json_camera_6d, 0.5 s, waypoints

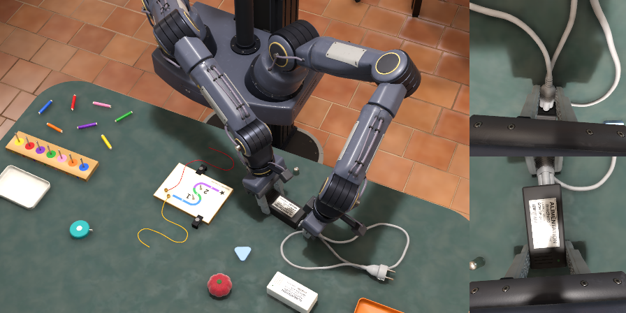R 96 113 1854, 24 70 67, -64 64 -44, 50. L 188 177 1799, -18 43 88, -64 64 -44, 23. Camera 1575, -4 -60 -80
{"right": {"position": [0.096, 0.113, 1.854], "rotation": [0.733, 0.324, -0.598, -0.637, 0.636, -0.436], "gripper": 0.050}, "left": {"position": [0.188, 0.177, 1.799], "rotation": [0.751, 0.640, -0.161, -0.635, 0.636, -0.437], "gripper": 0.023}}

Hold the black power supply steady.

{"right": {"position": [0.096, 0.114, 1.855], "rotation": [0.729, 0.327, -0.601, -0.640, 0.636, -0.430], "gripper": 0.040}, "left": {"position": [0.183, 0.174, 1.801], "rotation": [0.752, 0.638, -0.167, -0.637, 0.636, -0.437], "gripper": 0.000}}
